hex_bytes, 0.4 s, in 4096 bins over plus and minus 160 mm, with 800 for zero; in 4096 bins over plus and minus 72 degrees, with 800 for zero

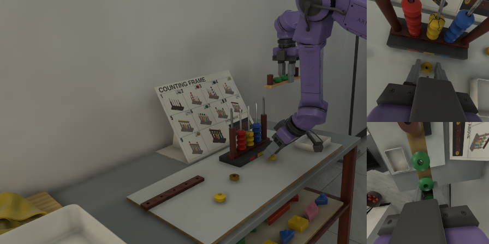R 384 227 1210, 0 100 0, -68 0 73, 27. L 262 423 974, -44 76 48, 73 0 68, 38. Base. Camera 466, -2 29 96, 100 8 0

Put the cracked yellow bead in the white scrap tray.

800800800800800800FFFABF8076A2800800800993800800800
